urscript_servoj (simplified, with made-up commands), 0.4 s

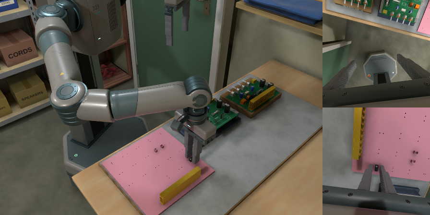R joints 77 44 -73 80 -101 96 146, 695 -357 38, 0 0 -100, -92 38 0, 22. L joints 109 17 -82 109 -68 96 -85, 472 -2 265, 0 0 -100, 0 -100 0, 128. Torso joints 599. Base. Camera 910 -940 753, -37 67 -64, 88 47 -2
right: servoj([1.3507, 0.7679, -1.2792, 1.3877, -1.7561, 1.6746, 2.5493])
right: rq_move(212)
left: servoj([1.9054, 0.2952, -1.4309, 1.9071, -1.1904, 1.6822, -1.4853])
left: rq_move(0)
set_torso([0.599])
set_base([0.000, 0.000, 0.0000])

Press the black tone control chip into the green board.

right: servoj([1.3465, 0.7662, -1.2800, 1.3854, -1.7574, 1.6702, 2.5483])
right: rq_move(255)
set_base([0.000, 0.000, -0.0001])
